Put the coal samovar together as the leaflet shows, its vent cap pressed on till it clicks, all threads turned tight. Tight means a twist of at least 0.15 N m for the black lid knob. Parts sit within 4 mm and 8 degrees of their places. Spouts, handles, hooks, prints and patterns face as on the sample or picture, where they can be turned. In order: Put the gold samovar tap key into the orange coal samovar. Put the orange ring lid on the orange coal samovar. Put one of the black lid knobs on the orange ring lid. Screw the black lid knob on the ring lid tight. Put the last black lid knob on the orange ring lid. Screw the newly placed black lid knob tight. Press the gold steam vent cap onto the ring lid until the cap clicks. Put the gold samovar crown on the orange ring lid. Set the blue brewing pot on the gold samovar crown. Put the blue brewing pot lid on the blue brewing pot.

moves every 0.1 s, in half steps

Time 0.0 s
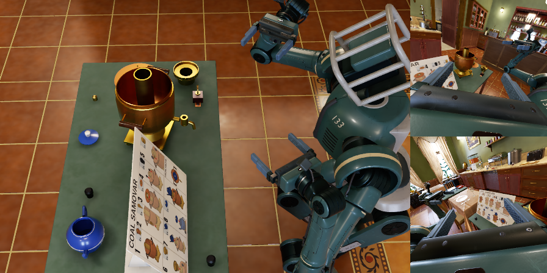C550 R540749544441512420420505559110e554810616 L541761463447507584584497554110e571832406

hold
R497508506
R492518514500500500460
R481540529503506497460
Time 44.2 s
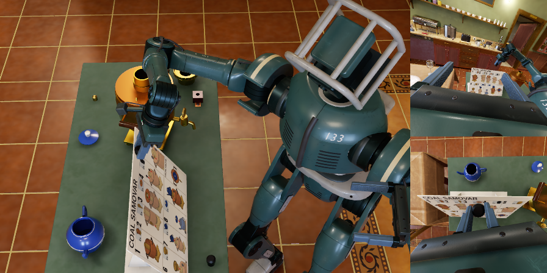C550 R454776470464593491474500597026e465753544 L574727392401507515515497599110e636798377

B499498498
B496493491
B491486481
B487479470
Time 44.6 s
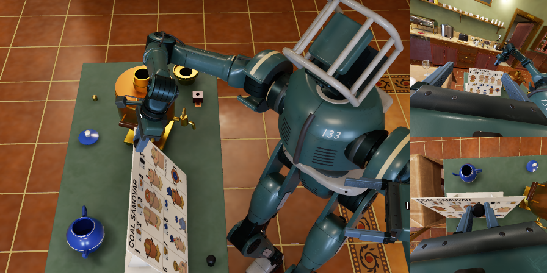C550 R452776479464593493478499598026e466753550 L569727396402507518518496598110e632798379

B483473462
B481469457
B479466454
B479466454
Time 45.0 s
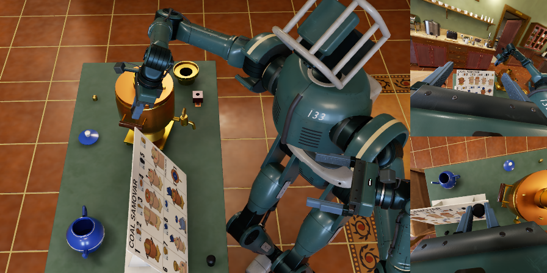C550 R448776512463593497490500600026e470753579 L553727415405507531530497595110e615798389

B480469456
B483473461
B486478468
B490483478
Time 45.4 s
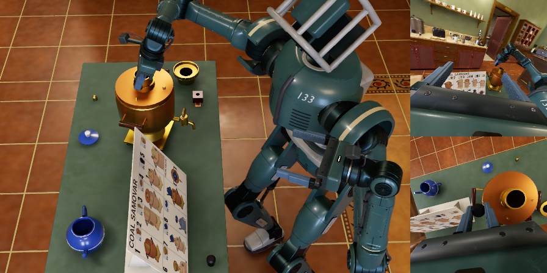C550 R448776537463593500500500600026e478753606 L543727430408507540540497592110e600798400

B495491488
hold
R500500497
hold
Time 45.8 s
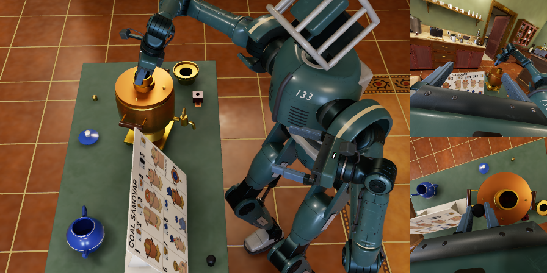C550 R448776542463593501502499600026e480753610 L541727433409507541541497591110e597798402

hold
hold
hold
hold
R502512504
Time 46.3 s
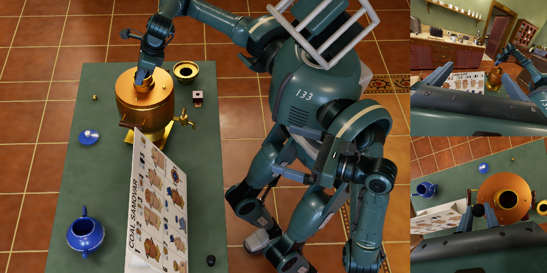C550 R448777542463593501502499600026e480753610 L541727433409507542541497591110e597798402

R505528510
R506548514
R506562514
R500560511
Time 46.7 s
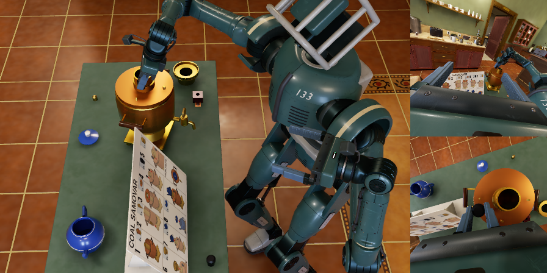C550 R449785545463593501502499600026e482756614 L541727434409507542541497591110e597798402

R493546507
R490530502
R492518500
hold
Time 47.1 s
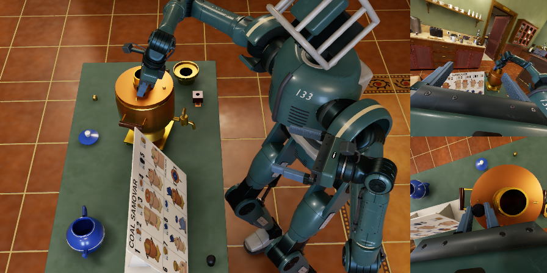C550 R448793546463593501502499600026e483758616 L541727434409507542541497591110e597798402

hold
hold
hold
R500500500
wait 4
R499500499
hold
hold
hold
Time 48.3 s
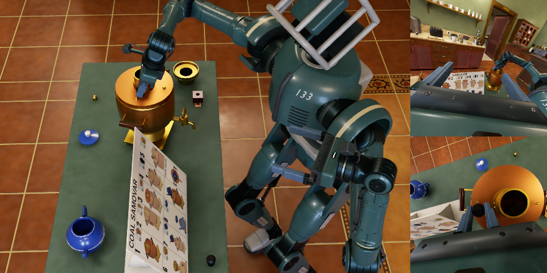C550 R447793545463593501502499600026e483758616 L541727434409507542541497591110e597798402

R487500499
R474504498
R476516500
R487526499
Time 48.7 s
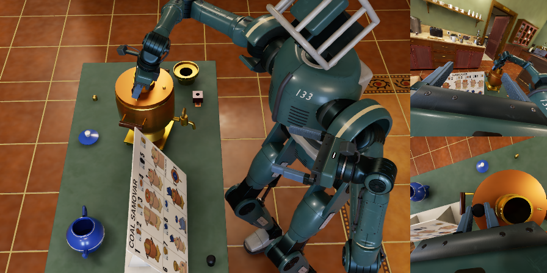C550 R443795545463593501502499600026e483759615 L541727433409507542541497591110e597798402

R494526500
R497518500
R500512500
hold
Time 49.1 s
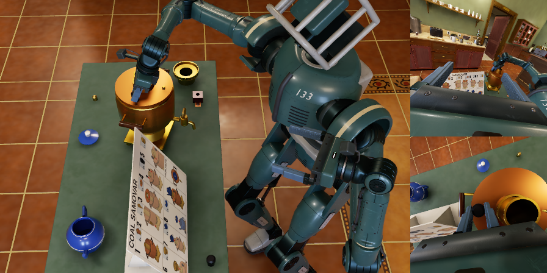C550 R443798545463593501502500600026e483760616 L541727434409507542541497591110e597798402

hold
R501504501501500501510
R501504501501500501509
hold
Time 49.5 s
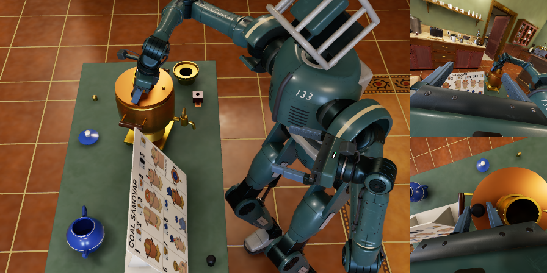C550 R443798545463593501502500600035e483760616 L541727434409507542541497591110e597798402

R500498500
R500498500501500499500
R500500500501500496500
R500502500500500489500
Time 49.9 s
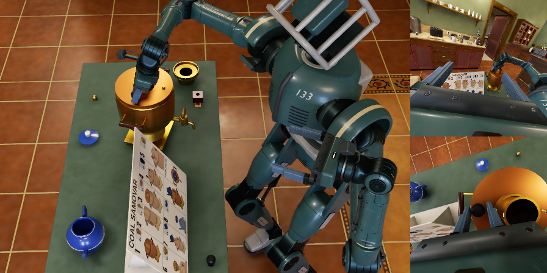C550 R443798545465594501502499600035e483760615 L541727434409507542541497591110e597798402

R501502499499500480500
R501504499499500472500
R503504500499500466500
R504504501500500465500
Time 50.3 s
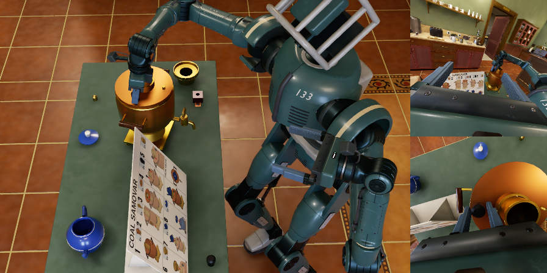C550 R443799545485599500502500600035e481760613 L541727434409507542541497591110e597798402

R503504500500500470500
R501502499501500479500
R501502501499500486500
hold
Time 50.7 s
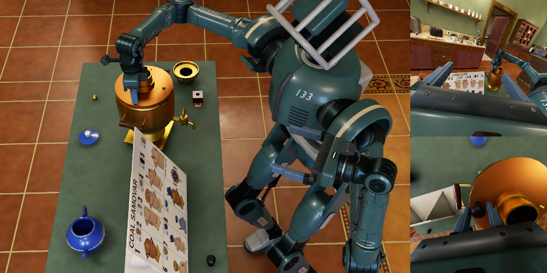C550 R444800545499600500502500600035e479760610 L541727433409507542541497591110e597798402

hold
R500500500500500500500
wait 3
R499500499
R499498499500494500500
R499498499500460500500e497494497
